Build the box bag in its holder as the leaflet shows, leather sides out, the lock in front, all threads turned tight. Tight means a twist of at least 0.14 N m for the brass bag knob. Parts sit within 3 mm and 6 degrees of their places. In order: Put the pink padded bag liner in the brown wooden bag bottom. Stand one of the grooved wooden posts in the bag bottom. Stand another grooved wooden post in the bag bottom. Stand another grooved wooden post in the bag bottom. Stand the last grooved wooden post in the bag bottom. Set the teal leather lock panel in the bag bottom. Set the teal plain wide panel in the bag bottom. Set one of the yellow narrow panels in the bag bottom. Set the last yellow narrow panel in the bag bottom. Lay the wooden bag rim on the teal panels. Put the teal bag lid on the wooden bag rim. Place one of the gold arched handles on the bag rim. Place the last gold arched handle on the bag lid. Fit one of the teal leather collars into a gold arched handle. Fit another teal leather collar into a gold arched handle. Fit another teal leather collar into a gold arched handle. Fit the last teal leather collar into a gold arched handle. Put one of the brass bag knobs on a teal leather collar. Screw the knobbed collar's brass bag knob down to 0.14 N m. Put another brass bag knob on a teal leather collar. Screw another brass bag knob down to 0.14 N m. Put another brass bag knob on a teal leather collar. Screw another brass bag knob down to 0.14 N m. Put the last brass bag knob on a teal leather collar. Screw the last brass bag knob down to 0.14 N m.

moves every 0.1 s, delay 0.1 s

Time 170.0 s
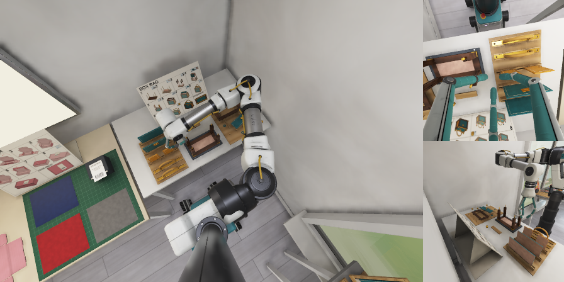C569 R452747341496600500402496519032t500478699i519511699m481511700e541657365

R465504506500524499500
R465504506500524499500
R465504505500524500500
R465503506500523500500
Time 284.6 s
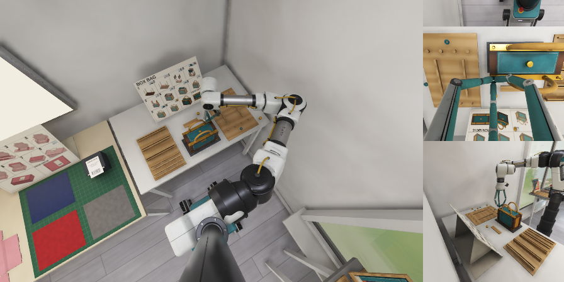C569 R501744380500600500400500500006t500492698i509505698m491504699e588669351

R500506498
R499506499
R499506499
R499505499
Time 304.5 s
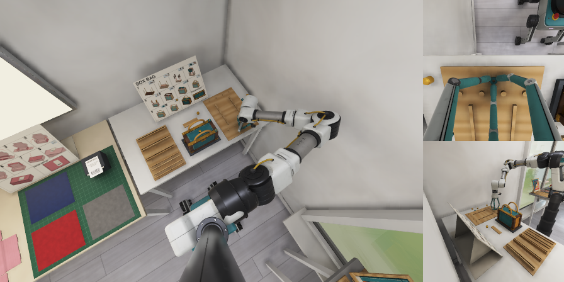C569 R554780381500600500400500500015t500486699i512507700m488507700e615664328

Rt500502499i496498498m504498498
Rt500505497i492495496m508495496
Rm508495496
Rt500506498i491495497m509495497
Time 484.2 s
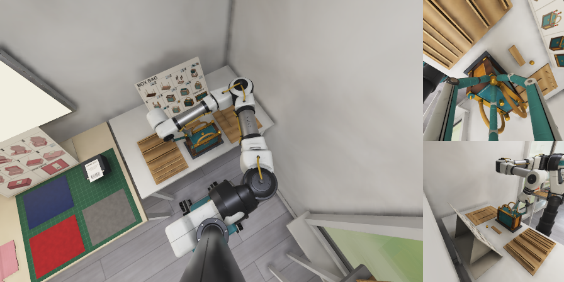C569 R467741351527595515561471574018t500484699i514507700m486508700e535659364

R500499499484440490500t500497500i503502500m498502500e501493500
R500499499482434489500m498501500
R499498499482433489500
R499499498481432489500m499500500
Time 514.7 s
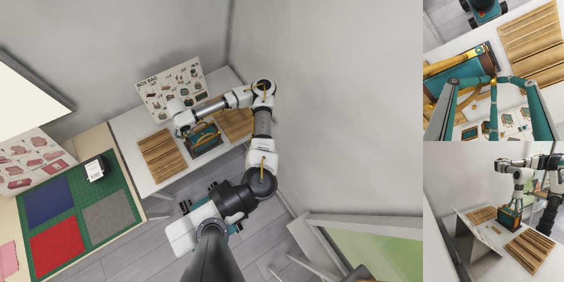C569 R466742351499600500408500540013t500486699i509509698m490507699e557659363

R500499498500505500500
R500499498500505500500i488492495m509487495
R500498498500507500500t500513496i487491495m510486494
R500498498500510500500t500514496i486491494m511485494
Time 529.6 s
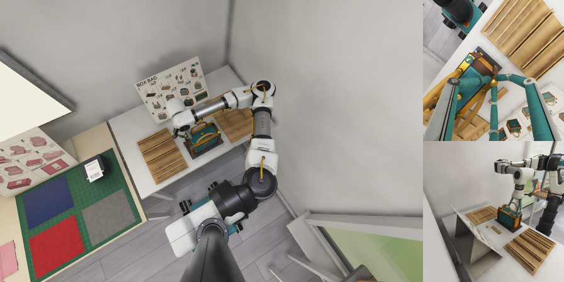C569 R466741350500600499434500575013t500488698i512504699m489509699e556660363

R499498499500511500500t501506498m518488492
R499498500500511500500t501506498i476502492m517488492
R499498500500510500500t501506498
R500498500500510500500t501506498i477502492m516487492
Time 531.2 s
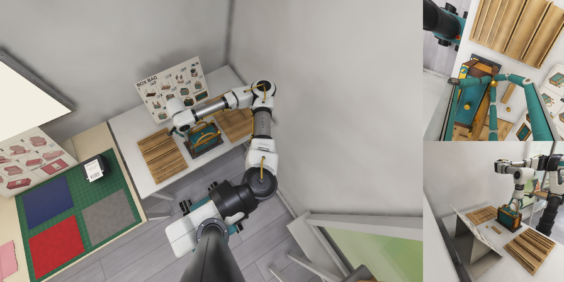C569 R466741350500600499463501593013t500488698i511502698m485506699e557661363

Rt501507498i479505494m519487492
Rt501508497i477505493m522486490
Rt501506498i486498495m515490494
R501498500501497500500t500502500i494501499m505496499
R500498500501493500500t500499500i500501500m499500500
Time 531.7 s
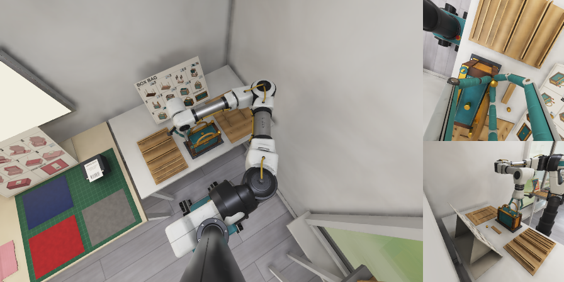C569 R466741350500600499463501593013t500488698i511501698m486506699e557661363

R500498500500491500500t500499500i501502500m499501500
R500499500500487500500t500498500m498501500
R500499500500472500500t500498500i501502500m498501500
R500499499501454500500e502495500
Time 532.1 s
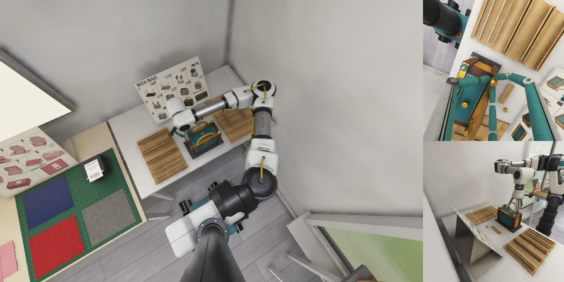C569 R466741351500600499455500589018t500485698i514501699m484507700e557660363

R500499498501440500500i500502500
R500499498501435500500t500501500
R500499498500433500500
R500499498500437500500e502495500
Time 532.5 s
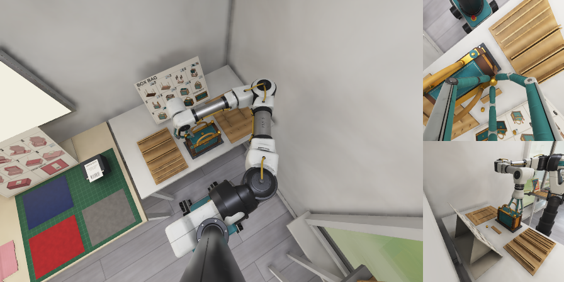C569 R467741351500600500413500549020t500484698i514504699m482507700e557659363

R500499499500454500500
hold
R499499498501491499500
hold
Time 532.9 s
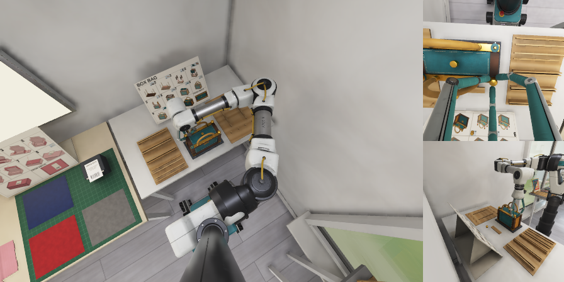C569 R467741351500600500400500493020t500485698i514504699m482507700e557658363

hold
hold
hold
R499499499t500500501i497503501m504501500
R499500500t500502501i496502501m506500500
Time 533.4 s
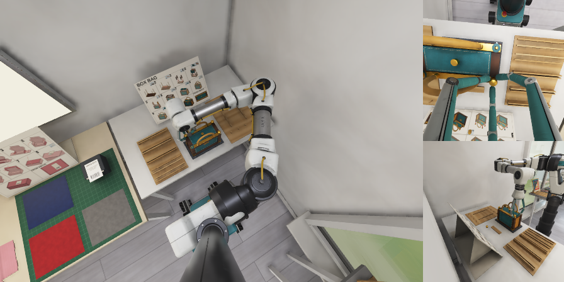C569 R467741351500600500400500491020t500485698i514504699m482507700e556658363

Rt500503501m505499500
Rt500503499i494498498m504498498
Rt500508496i487493494m511494495
Rt500512495i481490492m516491493
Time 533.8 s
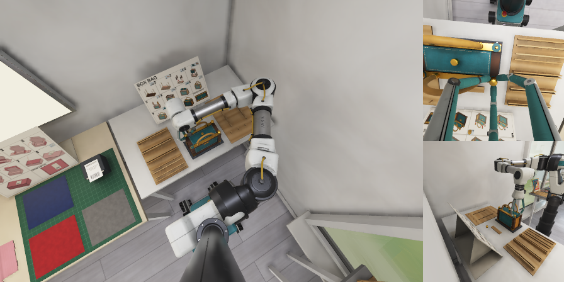C569 R466741351500600500400500491016t500486699i513506700m488507699e556658363

Rt500512496i481490492
Rt500515495i477489490m519489492
Rt500516494m520488491
Ri477489490
R499498499500502500500t500515495
R499498499500505500500
R499498499500508500500
R499498499500509500500
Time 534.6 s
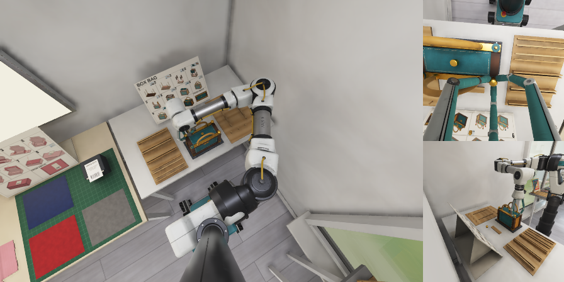C569 R466741351501600500400501493013t500487698i512505699m489507698e556658363

R499498499501510500500
R499498499501510500500t500509497i483494494m512491495
R499498499500510500500
R499498499500510501500i482495493m511491495
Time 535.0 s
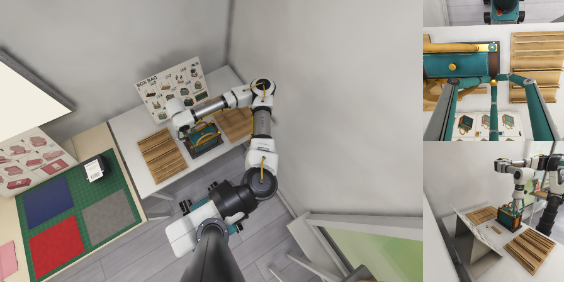C569 R466741351501600500400501504013t500487698i512504699m489508698e556658363

R500498499500510500500t500512496i479494492m513489494
R500498499500510500500t500514495i476494491m515487493
R499499499500510500500t500516494i474493489m517485491
R499499499500510500500
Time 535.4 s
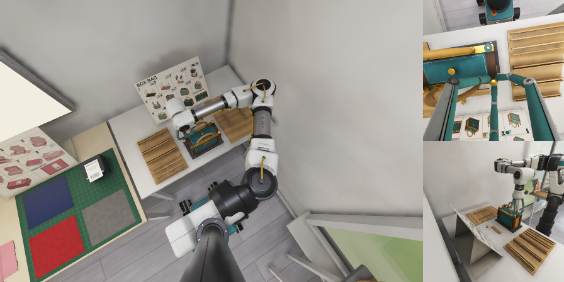C569 R466741351500600500401500516013t500487698i513503699m490509698e556659363

R499498499501509500500m516484492
R499498499501507500500i472495489m516483491
R499498499500506500500t500516494i471495489m516481491
R499498499500505500500
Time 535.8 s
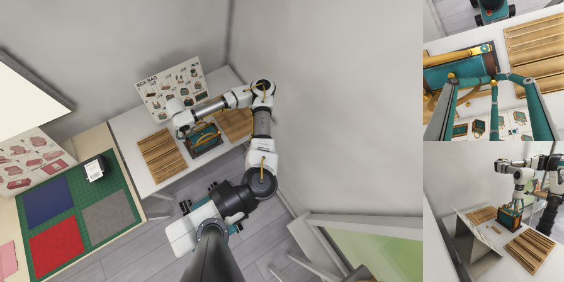C569 R466741351500600500403500525013t500487698i513502699m491509698e556659363

R499498499500504500500i470497488
R500499499500499500500
Rm515480491
R500499499
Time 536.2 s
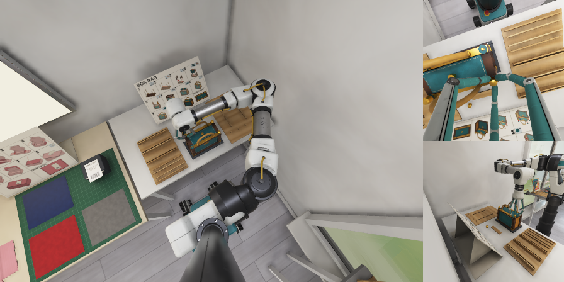C569 R466741351500600500404500529013t500487698i512504699m490509698e556659363

Ri476488489m514480491
hold
Rt500512496i483491493m511488495
Rt500504499i495498498m503496499
Rt500499500i500501500m499500500
Rt500499500i500501500m499500500
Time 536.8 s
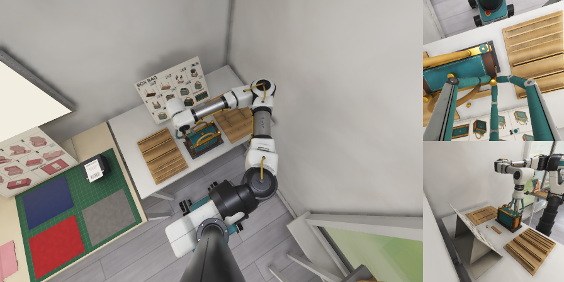C569 R466741351500600500404500527014t500486698i510508699m490509698e556660363

Rt500498500i500501500m498500500
Rt500498500i501501500m498500500
Rt500498500i501501500m498501500
Rt500500499
Rt500501500i503501500m498500500
Rt500499501i504501500m497500500
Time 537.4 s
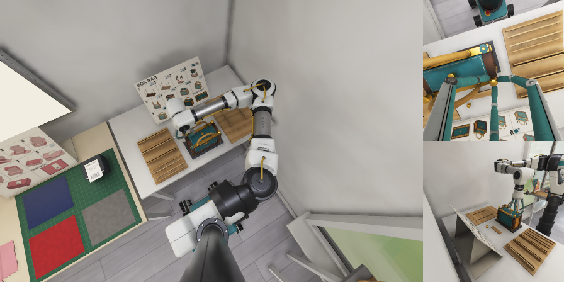C569 R467741351500600500404500527020t500483698i512510699m487511699e557660363

Rt500497501i504500500
Rt500497501m497500501
hold
Ri501500500
Rt500499500i502500500m499500500
R499491498t500498500i503501500m498501500
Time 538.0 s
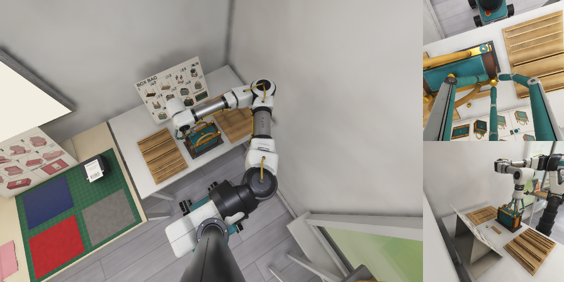C569 R467741351500600500404500527028t500480699i517510699m482510700e556660363

R499478498500498500500
R501465502501493500500
R503456508501486500500
R506455516500480500500
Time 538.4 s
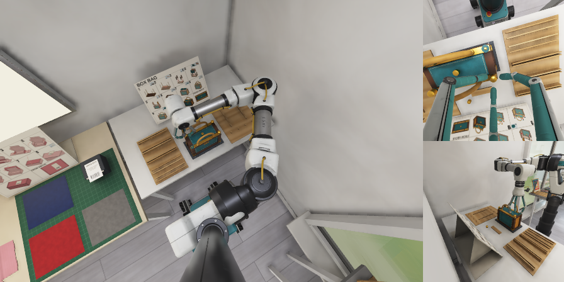C569 R467734351500600500403500523032t500478699i520511699m481511700e557657363

R509458525500477500500
R511473533500477499500
R513491539500477499500
R513511541500476499500e514504497
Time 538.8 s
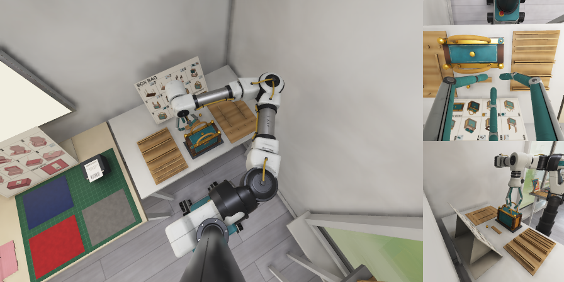C569 R470722360500600500400500498032t500478699i520511699m481511700e561651362

R513524540500476500500
R513531538501476500500
R513535536501476500500
R512537535501476500500
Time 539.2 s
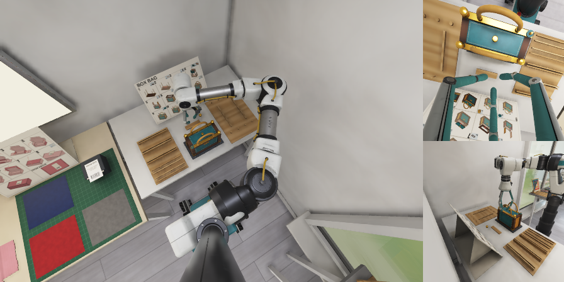C569 R474731374500600500404500471032t500478699i520511699m481511700e564654362

R511539534501476500500
R511539533501476500500
R511539532501476500500
R511539532501476500500
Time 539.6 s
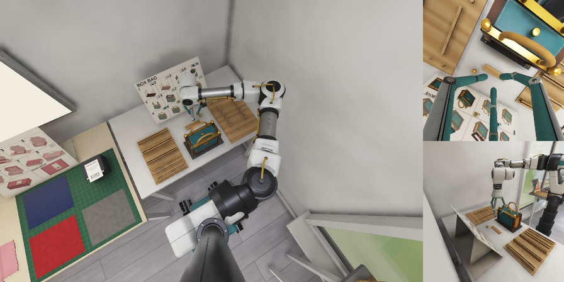C569 R478744386500600500416500446032t500478699i520511699m481511700e565659361

R511539532501477501500e497513500
R510538532501477501500
R510537530501478501500
R509532527501480500500
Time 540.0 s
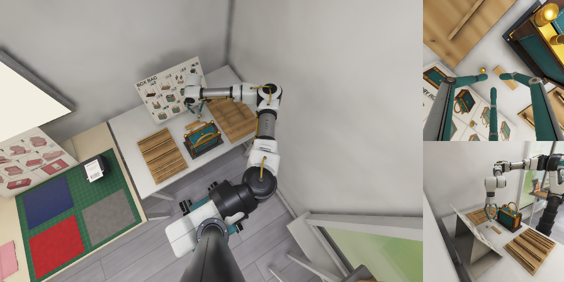C569 R482757397500600500434500425032t500478699i520511699m481511700e564663361

R508527522501483500500
R505517515501488500500
R503509507
hold
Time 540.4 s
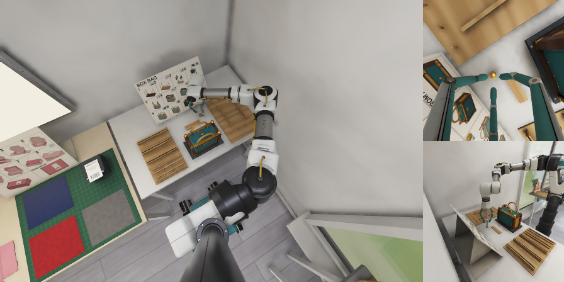C569 R484766404500600500449500414032t500478699i520511699m481511700e562667361

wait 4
R499498498
hold
hold
R499500498
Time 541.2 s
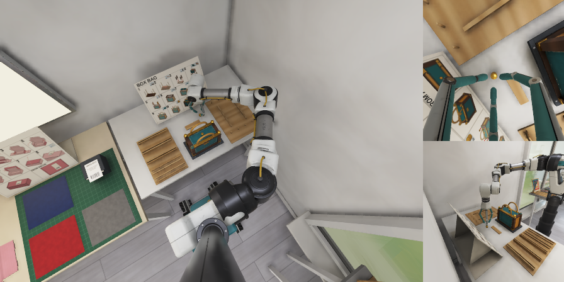C569 R484766404500600500449500414032t500478699i520511699m481511700e562668361

R499509498
R499520497
R499526497
R500523498
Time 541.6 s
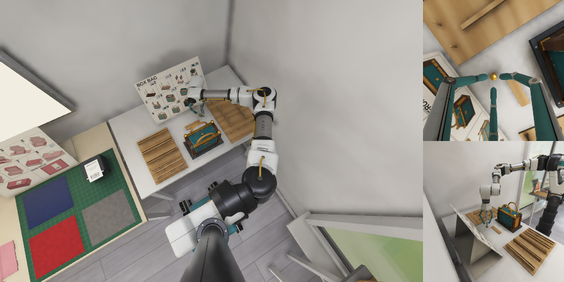C569 R484770404500600500449500414032t500478699i520511699m481511700e561669361

R500514499500500500500
hold
hold
hold
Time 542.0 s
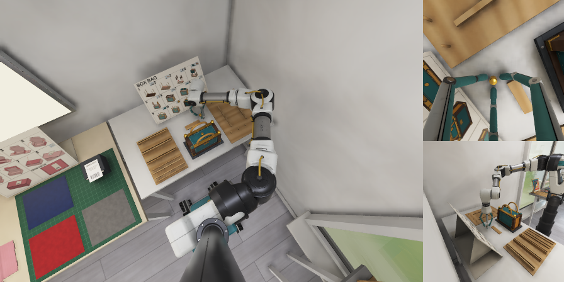C569 R484775404500600500449500414032t500478699i520511699m481511700e560672360

hold
Rt500505500i496498500m505497500
Rt500511500i491495500m510494500
Ri491495500m505497500
Rt500504499i495497499m506497498
Rt500507497i491494496m511494495
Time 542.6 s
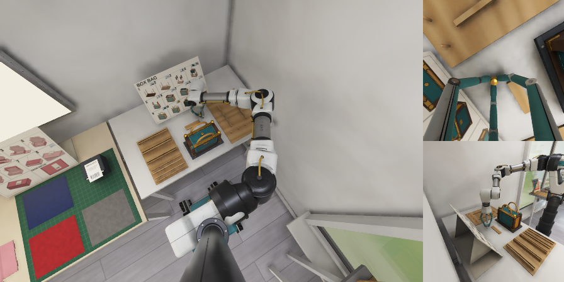C569 R484775404500600500449500414016t500486700i513508700m487507700e560672360

Rt500510496i487492494m515491494
Rm513493496
hold
Rm512494495
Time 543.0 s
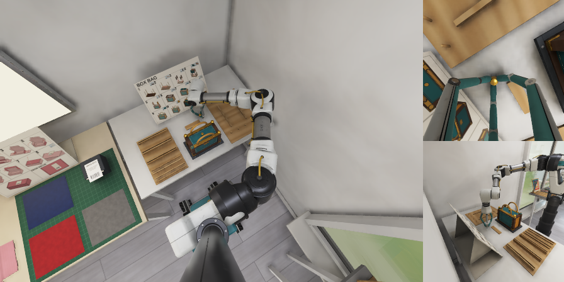C569 R484775404500600500449500414014t500487699i513507699m489506699e560672360

hold
hold
R500489499500499500500
R499478497500498500500e503489502
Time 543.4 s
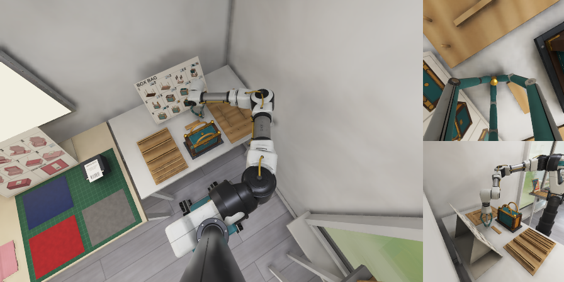C569 R484775404500600500449500414014t500488699i513507699m489506699e560672360

R498462493500496500500e508481502
R497451485500494500500e512477501
R496444475500492500500e516476500
R494442466500491500500e516476499
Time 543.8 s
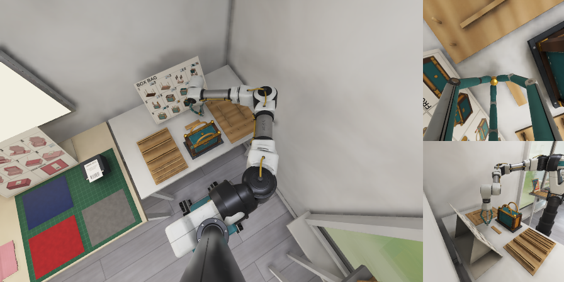C569 R484766402500600500453500412014t500488699i513507699m489506699e562667360

R493443461500490499500
R493443459500490499500
R493444458500490499500
R493444458499490500500
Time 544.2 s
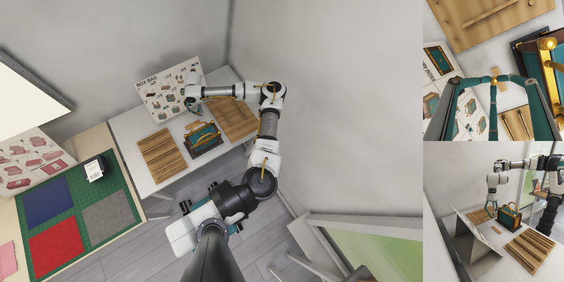C569 R481747391500600501462500407014t500488699i513507699m489506699e567659360

R492444457499490500500
R492446456499490500500e503477499
R491452451499491499500i487492495m513495496e500477499
R490460446499491499500
